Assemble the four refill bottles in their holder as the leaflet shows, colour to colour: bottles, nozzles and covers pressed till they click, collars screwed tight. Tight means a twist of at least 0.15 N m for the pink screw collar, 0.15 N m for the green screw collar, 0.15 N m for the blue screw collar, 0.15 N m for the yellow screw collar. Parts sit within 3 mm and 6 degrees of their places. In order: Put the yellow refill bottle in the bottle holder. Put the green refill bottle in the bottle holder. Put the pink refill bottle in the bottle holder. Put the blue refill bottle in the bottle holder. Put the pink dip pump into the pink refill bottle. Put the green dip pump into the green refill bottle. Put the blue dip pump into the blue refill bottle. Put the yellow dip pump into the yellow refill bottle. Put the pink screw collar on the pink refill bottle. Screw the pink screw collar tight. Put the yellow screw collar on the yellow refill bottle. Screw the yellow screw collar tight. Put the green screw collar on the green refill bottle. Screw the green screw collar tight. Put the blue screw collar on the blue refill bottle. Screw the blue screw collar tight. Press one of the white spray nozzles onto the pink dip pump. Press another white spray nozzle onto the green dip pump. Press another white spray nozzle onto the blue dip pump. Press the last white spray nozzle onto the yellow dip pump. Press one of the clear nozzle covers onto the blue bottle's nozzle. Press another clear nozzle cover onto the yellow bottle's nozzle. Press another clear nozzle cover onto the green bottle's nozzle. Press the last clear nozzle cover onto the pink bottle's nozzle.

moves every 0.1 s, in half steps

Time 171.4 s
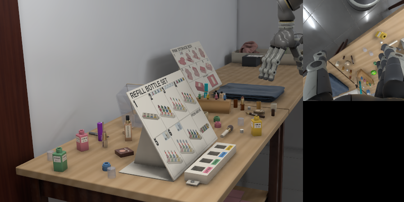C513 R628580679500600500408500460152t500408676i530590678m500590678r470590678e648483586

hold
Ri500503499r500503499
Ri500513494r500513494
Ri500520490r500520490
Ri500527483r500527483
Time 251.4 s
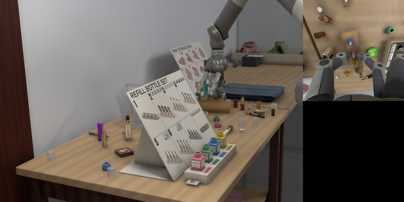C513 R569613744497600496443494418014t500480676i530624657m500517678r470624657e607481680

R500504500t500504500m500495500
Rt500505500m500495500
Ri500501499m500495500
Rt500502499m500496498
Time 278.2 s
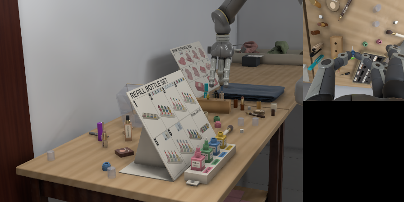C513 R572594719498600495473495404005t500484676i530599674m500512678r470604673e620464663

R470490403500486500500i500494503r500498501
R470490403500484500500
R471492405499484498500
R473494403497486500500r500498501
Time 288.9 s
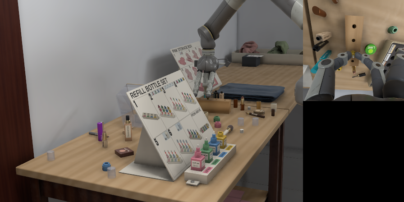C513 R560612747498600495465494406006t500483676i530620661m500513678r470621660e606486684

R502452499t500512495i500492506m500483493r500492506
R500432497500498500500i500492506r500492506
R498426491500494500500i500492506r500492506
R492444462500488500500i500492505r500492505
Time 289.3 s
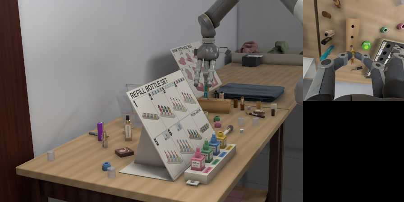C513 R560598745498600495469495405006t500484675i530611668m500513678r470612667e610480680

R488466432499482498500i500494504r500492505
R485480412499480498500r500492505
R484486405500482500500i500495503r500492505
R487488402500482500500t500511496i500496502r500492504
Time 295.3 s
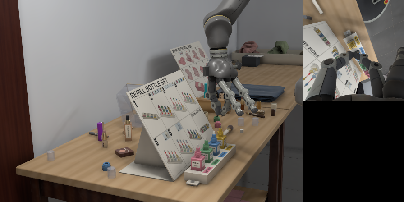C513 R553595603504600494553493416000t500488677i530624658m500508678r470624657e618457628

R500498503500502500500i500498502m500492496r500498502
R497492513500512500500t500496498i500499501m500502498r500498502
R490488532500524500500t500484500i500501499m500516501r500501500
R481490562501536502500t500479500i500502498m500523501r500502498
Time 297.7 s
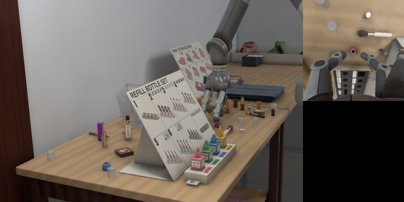C513 R562621684498600496454496411042t500466676i530625656m500532678r470622660e607468657

R497504500r500504496
hold
Rr500503497
R500504500
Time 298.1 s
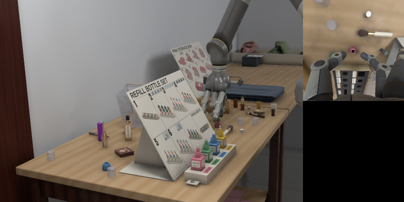C513 R562622684498600496454496411042t500466676i530625656m500532678r470622660e607468657

R500514500r500505496
R500524500t500501500m500498500r500503497
R500530500t500507499i500497503m500490498r500500499
R500530500t500505500i500499500m500495500r500501499
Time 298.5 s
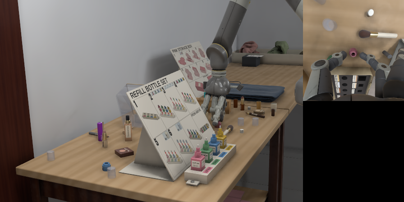C513 R562627683498600496454496411034t500469676i530624657m500526677r470623658e604471659

R500522500t500505500m500496500r500501499
R500512500t500504500m500497501
R500506500t500505500m500496500
Rt500505500m500495500
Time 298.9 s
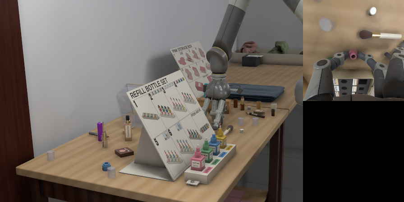C513 R562630684498600496454496411026t500474676i530619662m500523678r470624657e602473661

Rt500504500m500495500
Rt500504499i500505496m500492498r500499501
Rt500511496i500501499m500482493r500494505
Rt500518493i500497502m500473487r500493506
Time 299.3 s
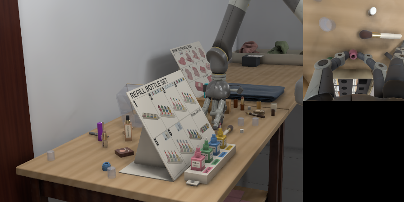C513 R562630684498600496454496411022t500476676i530619662m500520678r470621660e602473661

R500494500t500518493i500493505m500473488r500492506
R500470500t500519493i500494505m500473488r500492506
R500442500i500497502r500492506
R502418499i500499500r500492505
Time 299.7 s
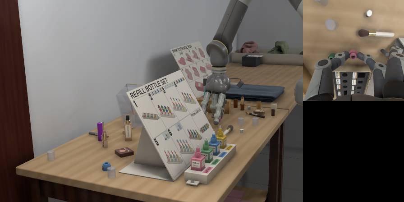C513 R562621683498600497454496411021t500476675i530609669m500520677r470612667e606469658

R500402497499498498500i500499501r500492505
R497398490499488498500i500495503r500492505
R495404475499476498500i500494503r500492505
R489414452499468498500i500497502r500492504
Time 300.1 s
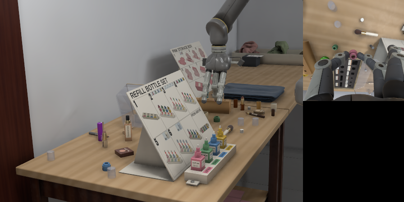C513 R561599680498600496466496406020t500476675i530604672m500520677r470602673e620459648

R484428433502462499500i500496502r500493504
R480442416502460499500i500496502r500494503
R479454408499460498500i500498501
R478464407499460498500i500497501
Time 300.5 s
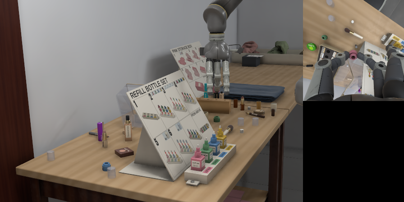C513 R557587661499600497496497400020t500476675i530601674m500520677r470595676e629455639

R477470402499460498500
R477474400499462498500
R477480400497464500500i500496501
R476486401497464500500
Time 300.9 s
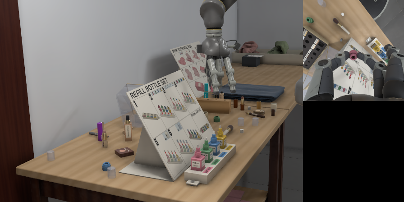C513 R552581638501600496525496403020t500476675i530596675m500520677r470595676e630453634

R476488401500464500500
R476492398500464500500
R474496399498464501500
R474498399497464500500
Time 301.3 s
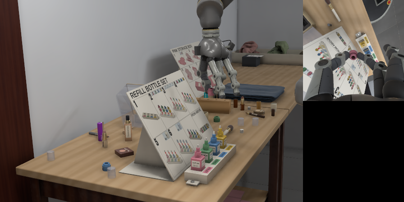C513 R546580616502600497551496414020t500476675i530595676m500520677r470595676e626454631

R474500399497464500500e462512479
R472504399498462501500
R472508399498464501500
R471512402500464500500
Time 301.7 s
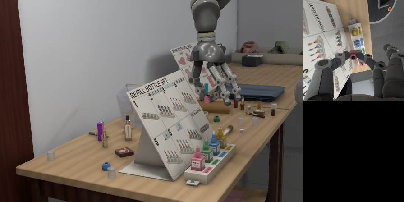C513 R540581593504600497573496432020t500476675i530595676m500520677r470595676e617458626

R470516403500462500500
R470522403498462501500
R470528406498462501500
R468534407498462501500
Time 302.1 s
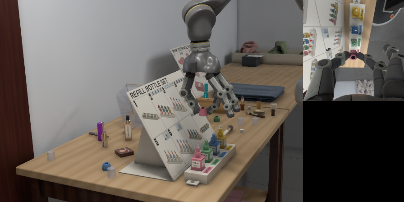C513 R533587572505600499590495457020t500476675i530595676m500520677r470595676e603465620

R469542414498462501500
R474550431498464501500
R481554448498470501500
R489550470498478501500
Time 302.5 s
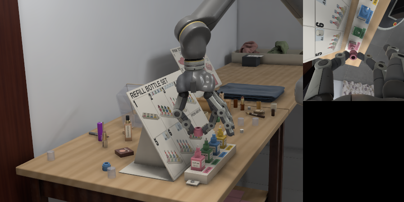C513 R528598557505600500598495482020t500476675i530595676m500520677r470595676e590476613

R495538488498484501500
R499518498
hold
hold
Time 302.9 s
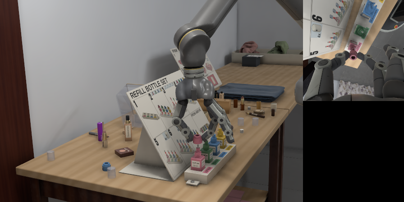C513 R528602557505600500599495487020t500476675i530595676m500520677r470595676e587479612

R501500502498500501500
R502504506t500523491m500467485
R502512506498500501500t500524490m500466484
R501518502
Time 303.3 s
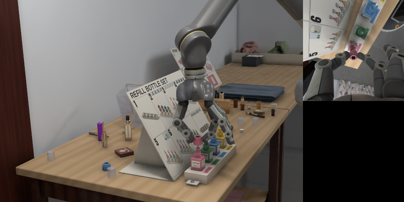C513 R528603557504600499599496487020t500477675i530595676m500520677r470595676e587479613

R500520500m500465483
R500522500
R500518500
R500514500500502500500
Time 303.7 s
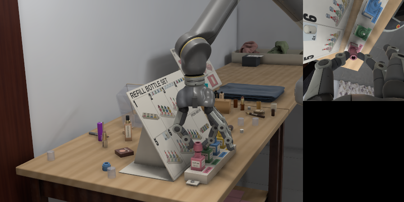C513 R528608557504600499599496487020t500477675i530595676m500520677r470595676e585481612

R501508502500508500500
R500506503500516500500
R501504502500524500500
R502504499500532500500e509494485
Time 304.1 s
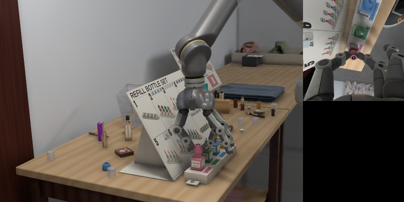C513 R528609557504600498596496472019t500478675i530595676m500520677r470595676e585481611

R503502497500540500500
R502502499500544500500
R500502500500548500500
R500502500500552500500
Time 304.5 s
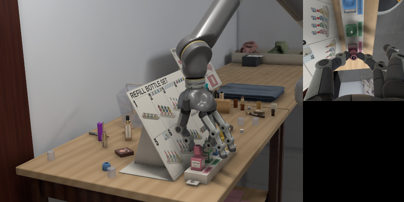C513 R528610557503600497580496440020t500478675i530595676m500521678r470595676e587480608

R502500499500552500500
R500500500500552500500
R501502502500552500500
R503502500500552500500
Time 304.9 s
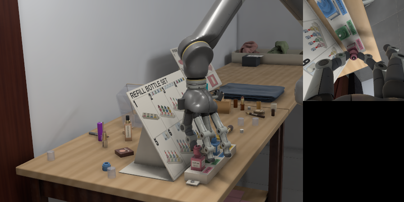C513 R528611557502600496549496413020t500478675i530595676m500521678r470595676e589479605

R502500499500554500500
R502498499500552500500
R502500499500548500500
R500500497501542502500
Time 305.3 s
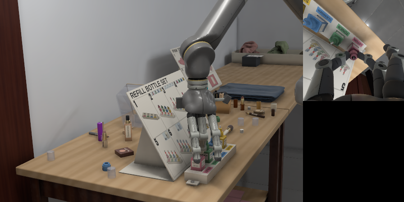C513 R528611557500600496512496401020t500478675i530595676m500521678r470595676e591478602

R500494497506526501500
R500490497507508499500
R500492497507500499500
R500492500
